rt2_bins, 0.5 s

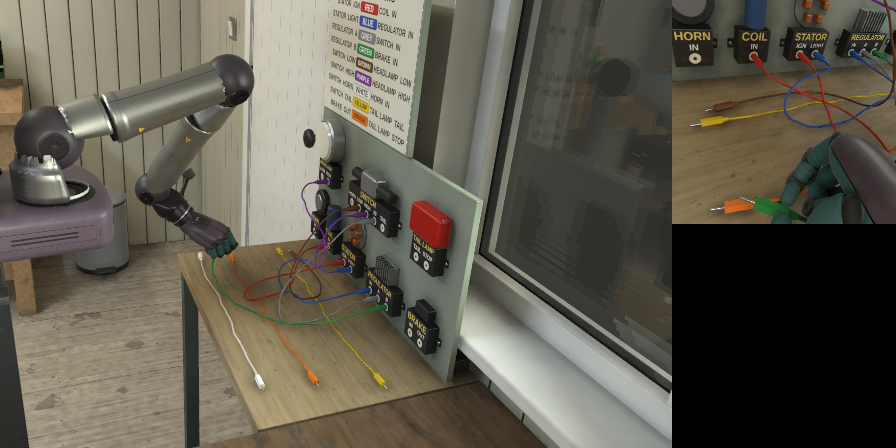R 444 143 33, 37 24 -90, 62 -78 5, 0, tips 18 34 106, 19 56 108, 7 44 67, -10 41 60, -22 41 54. Base. Camera -85 -1220 742, 49 78 -39, 86 -50 7

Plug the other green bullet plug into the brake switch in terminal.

0 97 50 145 129 131 101 255 128 130 128 128 126 128 128 129 125 128 129 126 127 129 126 128 128 128
